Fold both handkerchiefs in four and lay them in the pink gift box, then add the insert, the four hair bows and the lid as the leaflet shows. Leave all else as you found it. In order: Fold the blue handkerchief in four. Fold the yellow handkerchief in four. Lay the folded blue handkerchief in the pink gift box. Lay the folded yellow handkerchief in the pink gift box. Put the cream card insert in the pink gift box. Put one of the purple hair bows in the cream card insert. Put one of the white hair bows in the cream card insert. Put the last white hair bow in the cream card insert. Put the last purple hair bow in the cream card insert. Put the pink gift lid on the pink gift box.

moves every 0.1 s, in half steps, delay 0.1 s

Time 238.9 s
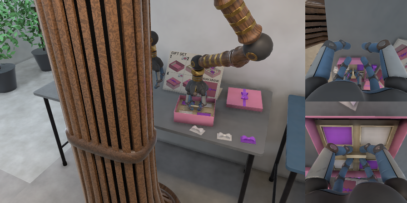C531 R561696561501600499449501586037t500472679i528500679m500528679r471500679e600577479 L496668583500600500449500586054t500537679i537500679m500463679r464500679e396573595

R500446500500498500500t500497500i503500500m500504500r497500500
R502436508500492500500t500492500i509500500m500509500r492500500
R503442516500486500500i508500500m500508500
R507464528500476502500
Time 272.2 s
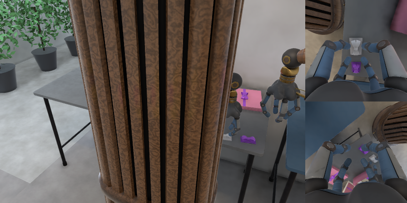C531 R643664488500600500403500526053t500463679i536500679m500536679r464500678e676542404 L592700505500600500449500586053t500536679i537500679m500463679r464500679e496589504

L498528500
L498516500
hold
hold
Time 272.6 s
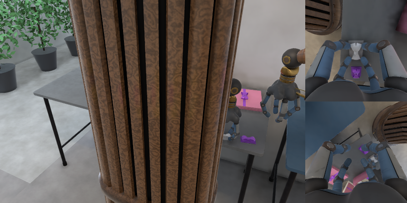C531 R643664488500600500403500526053t500463679i536500679m500536679r464500678e676542404 L592706506500600500449500586053t500536679i537500679m500463679r464500679e498589503

Lt500497500i497500500m500504500r502500500
Lt500491500i492500500m500509500r508500500
Lt500489500i488500500m500511500r511500500
Lt500497499i496500499m500504498r504500499
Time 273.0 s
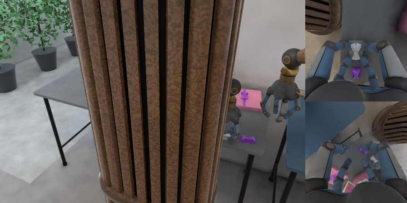C531 R643664488500600500403500526053t500463679i536500679m500536679r464500678e676542404 L592706506500600500449500586044t500531679i533500679m500468680r467500679e497589503

Lt500497498i495500498m499506497r505500498
Lt500496498i495500498m499507497r506500498
hold
hold
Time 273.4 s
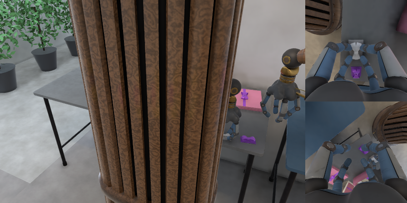C531 R643664488500600500403500526053t500463679i536500679m500536679r464500678e676542404 L592706506500600500449500586037t500527679i529500679m501471679r470501679e497589503

hold
L496474498
L496448502
L493436524502500502500e483490527
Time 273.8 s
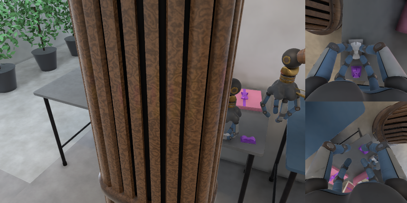C531 R643664488500600500403500526053t500463679i536500679m500536679r464500678e676542404 L592700506501600500449500586035t500526678i527500679m501472679r471501679e494590504

L488432547504500502500e484484537
L485430567504500502500
L484436579504500502500
L481448589506500502500
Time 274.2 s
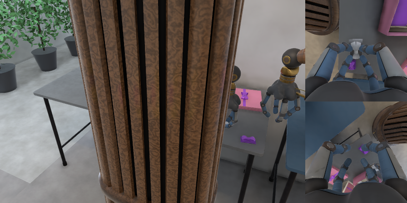C531 R643664488500600500403500526053t500463679i536500679m500536679r464500678e676542404 L589686519499600503449497586034t500526678i527500678m501472679r471502679e489587512

L481460595506500502500
L479474599506502502500
L479486601506502502500
L479494601504500502500
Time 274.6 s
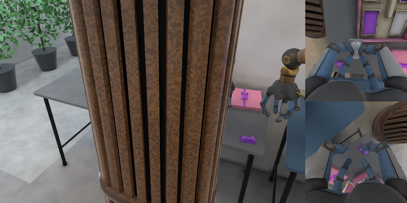C531 R643664488500600500403500526053t500463679i536500679m500536679r464500678e676542404 L585680541498600507450493586033t500525678i526500678m501473679r471502679e487582520

L479496603506500502500
L479498601506500502500e514468537
L479498601506500500500e516468537
L479498601506500500500
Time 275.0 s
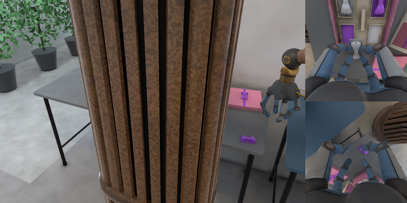C531 R643664488500600500403500526053t500463679i536500679m500536679r464500678e676542404 L581680562496599510450489586032t500525678i526500678m501473679r472502679e488576528

L479500593506502502500
L485514559
L491528528504500500500
L496522506
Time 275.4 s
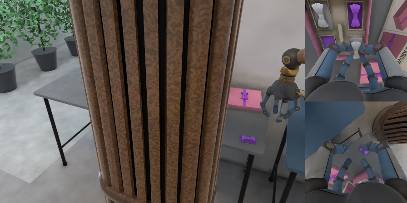C531 R643664488500600500403500526053t500463679i536500679m500536679r464500678e676542403 L578682579495599513451487586032t500525678i526500678m501473678r472502679e493572530

L496506498
hold
hold
hold
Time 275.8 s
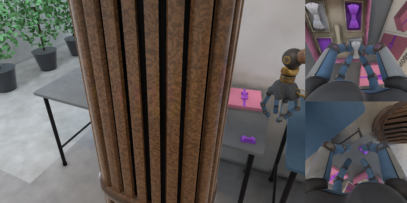C531 R643664488500600500403500526053t500463679i536500679m500536679r464500678e676542403 L578684579495599514451485586032t500525678i526500678m501474678r472502679e494572530

hold
hold
hold
L498498496
hold
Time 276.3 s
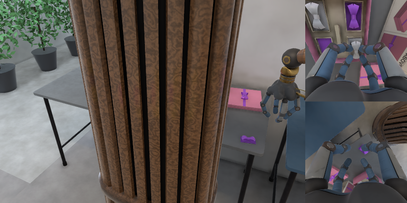C531 R643664488500600500403500526053t500463679i536500679m500536679r464500678e676542403 L578685579495599514451485586032t500525678i526500678m501474678r472502679e494572530

hold
hold
L502514498500500498500
L506532498
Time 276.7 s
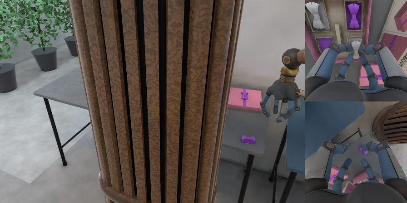C531 R643664488500600500403500526053t500463679i536500679m500536679r464500678e676542404 L579686579496599514451486586031t500525678i526500678m501474678r472502679e495572529

L504540496500502498500
L500536496
L500522492
L503504488
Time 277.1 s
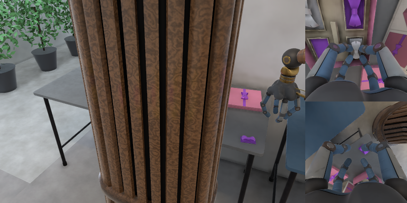C531 R643664488500600500403500526053t500463679i536500679m500536679r464500678e676542404 L580694578496599514452486586031t500525678i526500678m501474678r472502679e501573526

Lt500503500i502500500m499500499r500498499
L496498496t500508501i507500501m499494501r495498500
Lt500511501i510500501m499490501r492499500
Li509500501m499490501r492499501
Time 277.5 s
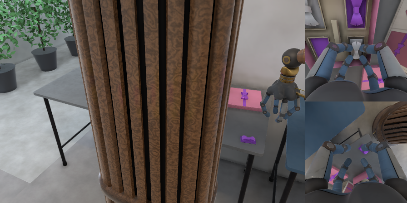C531 R643664488500600500403500526053t500463679i536500679m500536679r464500678e676542404 L580694577496599514451486586046t500534679i532500679m501468679r467500678e501573526

Lm499494500
Lr498500500
Lm499498500
hold
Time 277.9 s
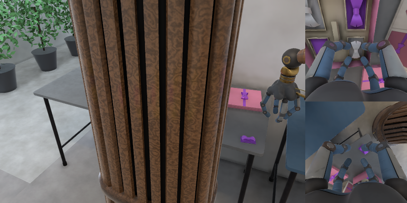C531 R643664488500600500403500526053t500463679i536500679m500536679r464500678e676542404 L580694577496599514452486586053t500536679i536500679m500463679r464500679e501573526

Lm500499500
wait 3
R488508503500492500500i501500500r499500500 L498470498
R478518507500482500500 L494444498
R469528512500472500500 L474434497498500500500m500501500e443498523
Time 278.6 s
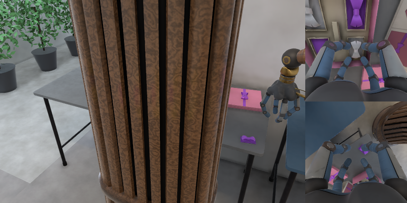C531 R642666489500600500402500522053t500463679i536500679m500536679r464500679e676543406 L581690577497599514452486586053t500536679i536500679m500463679r464500679e496573528

R465534516500466500500 L448438491e425508516
R463534516500466498500 L426456490496500500500e412524495
R463532514502468498500 L411474485494498500500e409530483
R465534512502468500500 L401482483494500500500
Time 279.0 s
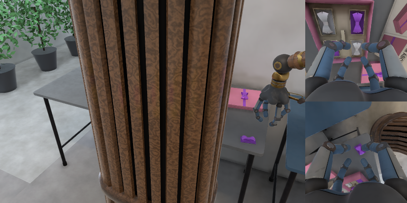C531 R635674492500600499400500497053t500463679i537500679m500536679r463500679e674546416 L569679575497599512451488587052t500536679i536500679m500464679r464500679e475578527

R465534512500466500500 L399482483494500500500
R465536512500466500500 L399484483
R465534516502466500500 L399484483494500500500e413504481
R467534514502468500500 L399484483e413496485
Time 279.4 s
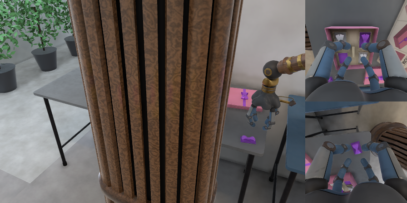C531 R626683496500600500405500468053t500463679i537500679m500536679r463500679e670548426 L545674571499600509451492587052t500536679i536500679m500464679r464500679e453583520

R467534514500468500500 L397482485494500502500
R471536511500474498500 L397484481492500502500
R482536507500484498500e475528521 L395482483
R490528501500492500500e480530501 L393482480494498500500
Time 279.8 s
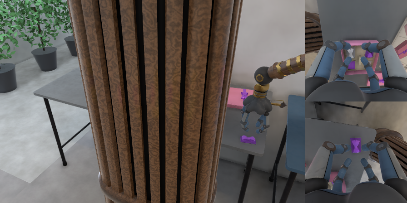C531 R621691499501600499413500450053t500463679i537500679m500536679r463500679e665553433 L523670568499600506451494587052t500536679i536500679m500464679r464500679e433583513

R494512498 L395480481492500500500
L395480483
L397482483494500502500
L407484483
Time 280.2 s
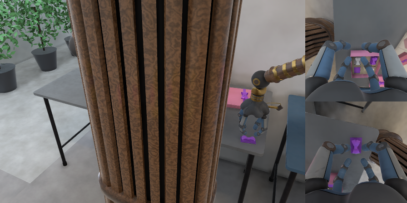C531 R620693498500600499414500449053t500463679i537500679m500536679r463500679e664555433 L500666564500600503451498587052t500536679i536500679m500464679r464500679e414579504

L427488486494500500500
L454492492
L480496495
L496498498
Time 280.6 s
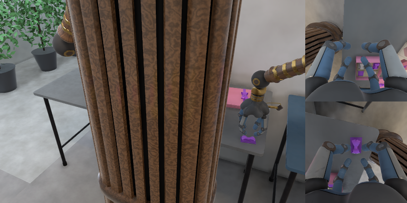C531 R620693498500600499414500449053t500463679i537500679m500536679r463500679e664555433 L490664562501600500451500587052t500536679i536500679m500464679r464500679e406575500

hold
hold
hold
R500516498502500500500
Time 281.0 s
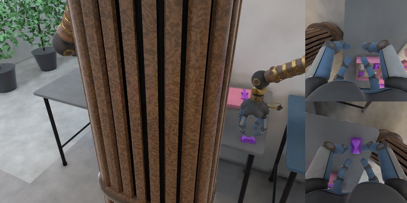C531 R620693499500600499414500449053t500463679i537500679m500536679r463500679e664555433 L490664562500600500451500587052t500536679i536500679m500464679r464500679e407575501

R502534498
R502540498
R502538498e474534493
R500536498e471544478
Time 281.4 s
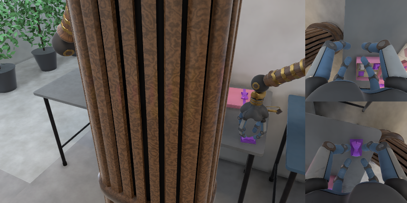C531 R621700499500600500414500449053t500463679i537500679m500536679r463500679e660560432 L489664562500600500451500587052t500536679i536500679m500464679r464500679e407575501

R500530498e477534485
R500516496e488516497
Re496504502
hold
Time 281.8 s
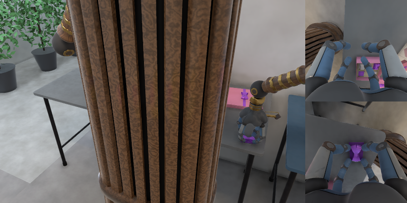C531 R621706498500600500414500449053t500463679i537500679m500536679r463500679e657565430 L489664562500600500451500587052t500536679i536500679m500464679r464500679e406575501

Rt500504499i498500500m500498500r502500500
Rt500509499i492500500m500492500r508500500
Rt500511500i488500500m500489500r511500500
Rt500501500i498500500m500498500r501500500
Rt500503499i496500498m500496498r503500499
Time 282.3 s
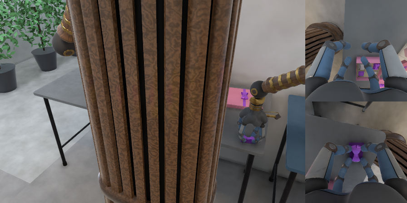C531 R621705498500600500414500449040t500471680i532501680m500531680r469500679e657565430 L489664562500600500451500587052t500536679i536500679m500464679r464500679e407575501

Rt500504498i494499497m500495498r505500498
hold
Rt500504499
Ri495499499r503500499
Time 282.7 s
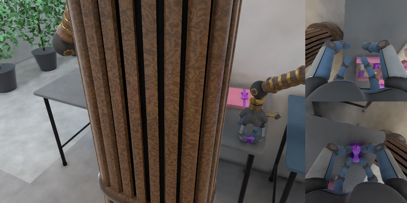C531 R621706498500600500414500449038t500472679i531501679m500529679r471500679e657565430 L489664562500600500451500587052t500536679i536500679m500464679r464500679e407575501

R500494498
R500476498
R496456502
R481448517500502502500
R464448536498502504500
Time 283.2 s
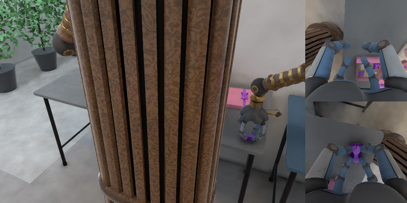C531 R620699499500600500414500450036t500472679i530501679m500528679r471500678e660561430 L489664562500600500451500587052t500536679i536500679m500464679r464500679e407575501

R449452553496500504500
R441458565496500504500
R434462569496500504500
R434464567496500504500
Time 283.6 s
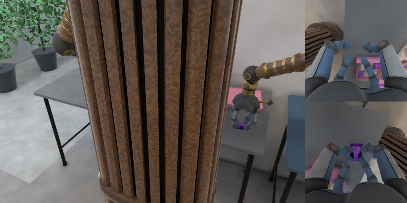C531 R609689512497600498413496450035t500473679i529501679m500527678r472500678e656560442 L489664562500600500451500587052t500536679i536500679m500464679r464500679e407575501

R434464567498500504500
R436466567498502504500
R436474569498502504500e452498574
R434480571498500504500e444498575
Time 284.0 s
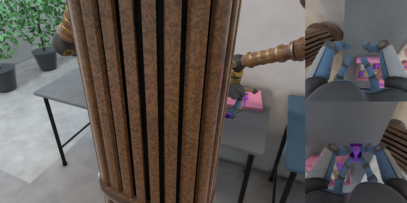C531 R594682527494600495413492451034t500473679i529501679m500527678r472500678e647560457 L489664562500600500451500587052t500536679i536500679m500464679r464500679e406575501

R434488573498500504500e436500573
R432494571498500506500e428502570
R432496571e422502568
R439500565500502504500e421502562
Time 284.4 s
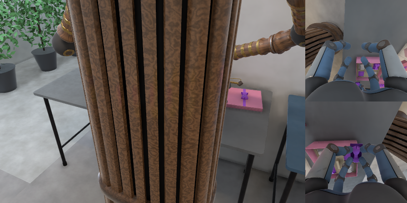C531 R579680544491599491413488451034t500473679i529501679m500526678r472500678e631560473 L489664562500600500451500587052t500536679i536500679m500464679r464500679e407575501

R460516540e436508541
R485530515502500502500e457512520
R500522502e478510507
R504506498502500500500
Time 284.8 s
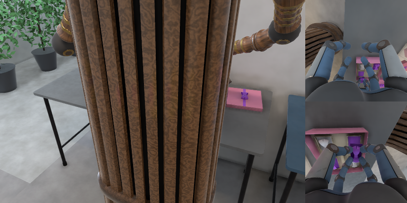C531 R571684552489599490413486452033t500473678i529501679m500526678r473500678e622562479 L489664562500600500451500587052t500536679i536500679m500464679r464500679e406575501

hold
R500498496
hold
hold
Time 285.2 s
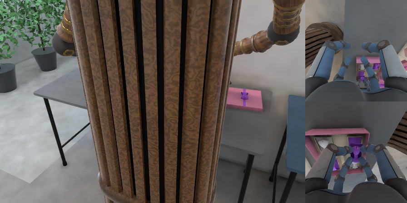C531 R571685552489599491413486452033t500473678i529501679m500526678r473500678e622562478 L489664562500600500451500587052t500536679i536500679m500464679r464500679e407575501

hold
hold
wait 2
R502498496
hold
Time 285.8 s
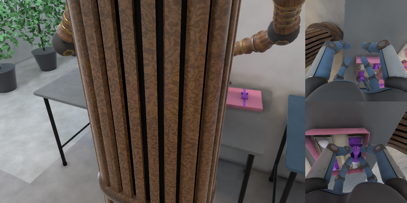C531 R571684552489599491413486452033t500473678i529501679m500526678r473500678e622562478 L489664562500600500451500587052t500536679i536500679m500464679r464500679e407575501

hold
hold
R502516496
R504536494500502500500
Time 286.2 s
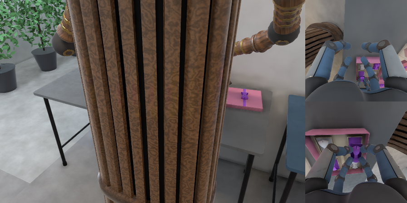C531 R571687552489599491413486452033t500473678i528501679m500526678r473500678e621563478 L489664562500600500451500587052t500536679i536500679m500464679r464500679e407575501

R504542492
R506536494
R508520498
R512506503
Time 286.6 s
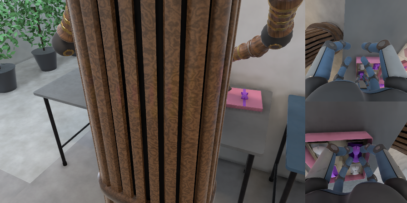C531 R572694551489599491413486453033t500473678i528501679m500526678r473500678e616566478 L489664562500600500451500587052t500536679i536500679m500464679r464500679e407575501

R512498503t500499500i500499499m500502500r499500500
Rt500494501i504499500m500507501r494500501
Rt500491500i508499500m500510501r491500501
Rt500491500
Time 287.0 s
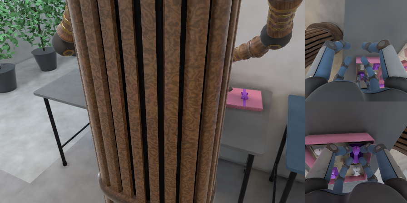C531 R574694552489599491413486453043t500468679i531500679m500531678r469500678e616566478 L489664562500600500451500587052t500536679i536500679m500464679r464500679e407575501

Rt500495500
hold
hold
R500498496
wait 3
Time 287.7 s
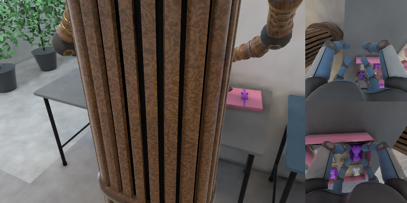C531 R574694552489599491413486453053t500463679i536500679m500536679r464500679e616566478 L489664562500600500451500587052t500536679i536500679m500464679r464500679e407575501

R500476498502500498500
R496452500504500496500
R481438515504502494500e519470517
R462438528506502492500e494466536
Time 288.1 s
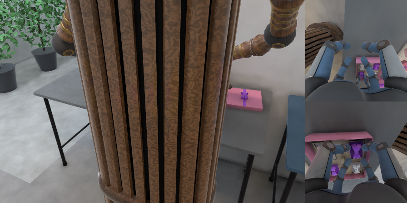C531 R573687553491599493413489453053t500463679i536500679m500536679r464500679e621562479 L489664562500600500451500587052t500536679i536500679m500464679r464500679e406575501

R450438539507500490500
R448444541507500490500
R456454534506500492500
R471466523
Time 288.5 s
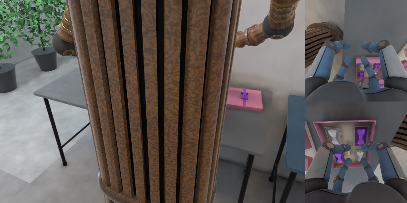C531 R562675562498600498412498453053t500463679i536500679m500536679r464500679e616556487 L489664562500600500451500587052t500536679i536500679m500464679r464500679e407575501

R486482509502500498500
hold
hold
hold
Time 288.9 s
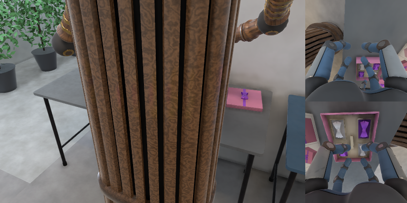C531 R560672564500600500412500453053t500463679i536500679m500536679r464500679e615555488 L489664562500600500451500587052t500536679i536500679m500464679r464500679e407575501

hold
R493490482
R486480465
R481474451e529496489
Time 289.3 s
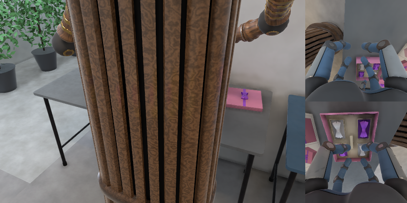C531 R558670561500600500412500453053t500463679i536500679m500536679r464500679e617555487 L489664562500600500451500587052t500536679i536500679m500464679r464500679e407575501

R479470445e529494489
R481474451e520496491
R486482465
R493490482
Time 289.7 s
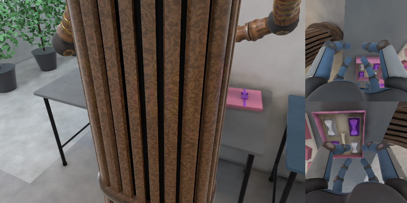C531 R554665552500600500412500453053t500463679i536500679m500536679r464500679e623554484 L489664562500600500451500587052t500536679i536500679m500464679r464500679e407575501

hold
hold
R500498496
hold
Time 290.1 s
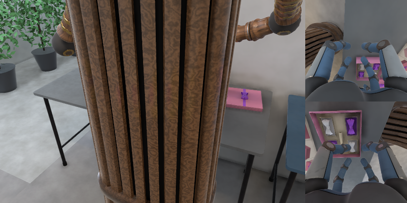C531 R553664551500600500412500453053t500463679i536500679m500536679r464500679e624554484 L489664562500600500451500587052t500536679i536500679m500464679r464500679e407575501

B504503500
B510508500
B517513500
B523518500
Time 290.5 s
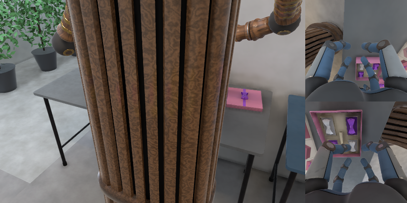C531 R553664553500600500412500453053t500463679i536500679m500536679r464500679e622554489 L489664565500600500451500587052t500536679i536500679m500464679r464500679e406575506

B529523500
B535527501
B539530501
B541532501
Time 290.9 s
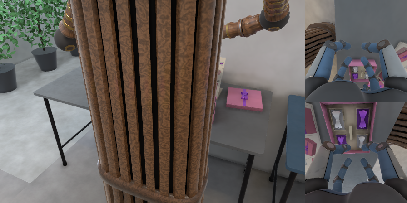C531 R548664574500600500412500453053t500463679i536500679m500536679r464500679e618554508 L484664586500600500451500587052t500536679i536500679m500464679r464500679e402575524

B543534500
B545534500
B545534501
B543534501
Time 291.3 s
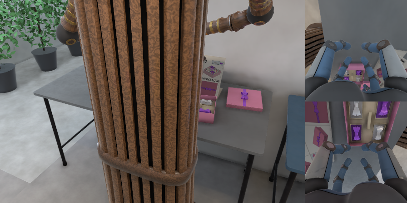C531 R543664595500600500412500453053t500463679i536500679m500536679r464500679e613554532 L479664607500600500451500587052t500536679i536500679m500464679r464500679e396575548

B541532500
B538529500
B534526501
B529523501
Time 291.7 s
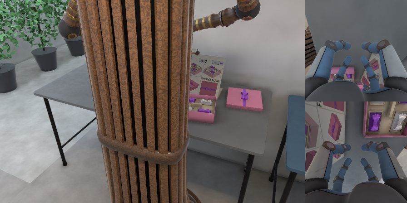C531 R538664618500600499412500453053t500463679i536500679m500536679r464500679e609554553 L474664629500600500451501587052t500536679i536500679m500464679r464500679e391575569

B523518500
B516513500
B509507500
hold
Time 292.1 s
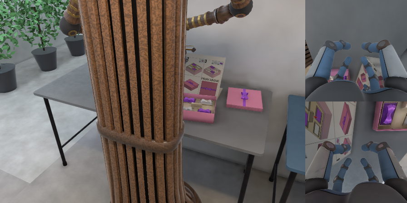C531 R535664629500600499412500452053t500463679i536500679m500536679r464500679e607554563 L471664640500600499451501587052t500536679i536500679m500464679r464500679e389575578

hold
hold
hold
hold
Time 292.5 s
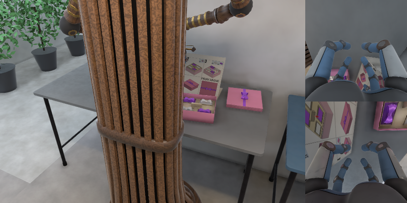C531 R536664628500600500412500453053t500463679i536500679m500536679r464500679e606554563 L472664639500600500451500587052t500536679i536500679m500464679r464500679e389575578

hold
hold
hold
hold
